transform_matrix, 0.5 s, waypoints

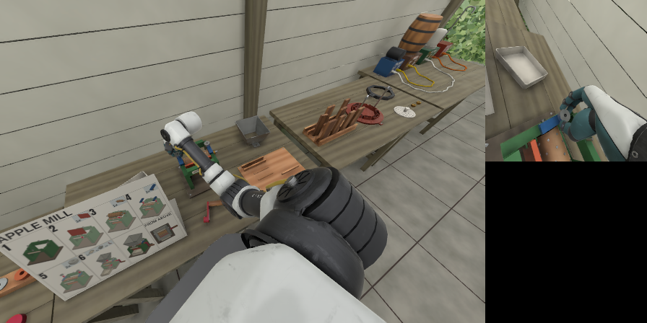R 580 -255 923, 0 0 -100, 96 29 0, 18, tips 12 35 123, 25 66 125, 7 69 125, -10 43 56, -22 42 50. Base. Head -50 51. Camera 46 -62 1495, 39 -48 -79, -77 -64 1
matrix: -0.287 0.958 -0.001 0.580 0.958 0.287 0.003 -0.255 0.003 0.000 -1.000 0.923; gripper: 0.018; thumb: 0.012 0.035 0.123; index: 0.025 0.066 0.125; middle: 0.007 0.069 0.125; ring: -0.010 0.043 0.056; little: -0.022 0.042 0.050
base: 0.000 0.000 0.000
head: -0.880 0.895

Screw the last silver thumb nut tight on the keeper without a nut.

matrix: 0.138 0.990 -0.003 0.579 0.990 -0.138 0.000 -0.252 -0.001 -0.003 -1.000 0.924; gripper: 0.003; thumb: 0.026 0.073 0.100; index: 0.020 0.046 0.118; middle: 0.005 0.046 0.114; ring: -0.011 0.042 0.056
head: -0.878 0.894
